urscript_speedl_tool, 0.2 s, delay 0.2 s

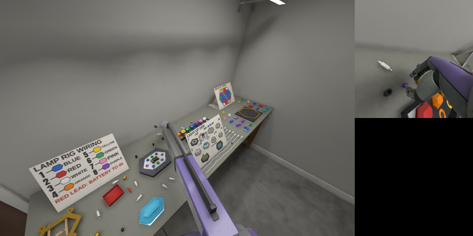R -101 789 870, 0 100 0, 15 0 99, 26, tips 14 27 122, 23 68 123, 6 68 122, -8 31 78, -18 32 70. Base. Camera 1703, 0 57 82, 100 0 0

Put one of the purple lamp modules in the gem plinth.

speedl(in_tool([0.000, 0.000, 0.000, 0.01, -0.02, -0.01]), a=5)
rq_move(183)
set_thumb([0.000, 0.000, 0.000])
set_index([0.000, 0.000, 0.000])
set_middle([0.000, 0.000, 0.000])
set_ring([0.000, 0.000, 0.000])
set_little([0.000, 0.000, 0.000])
set_base([0.000, 0.000, 0.00])
